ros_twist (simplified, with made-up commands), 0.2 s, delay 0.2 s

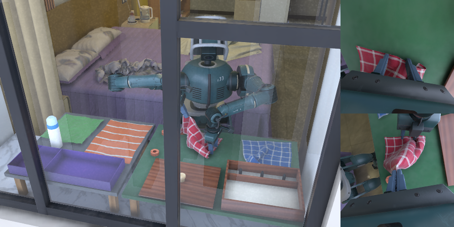R 338 -133 148, 10 41 -91, 97 -23 0, 2. L 444 -3 18, -13 6 -99, 87 -47 -14, 46. Base. Camera 1857 -214 1053, -86 0 -51, 1 100 -1

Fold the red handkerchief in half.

right_twist: {linear: {x: 0.000, y: 0.000, z: 0.000}, angular: {x: 0.00, y: 0.00, z: 0.00}}
right_gripper: {position: 0.005}
left_twist: {linear: {x: 0.000, y: 0.000, z: -0.021}, angular: {x: -0.22, y: -0.44, z: 0.04}}
left_gripper: {position: 0.040}
cmd_vel: {linear: {x: 0.000, y: 0.000}, angular: {z: 0.00}}
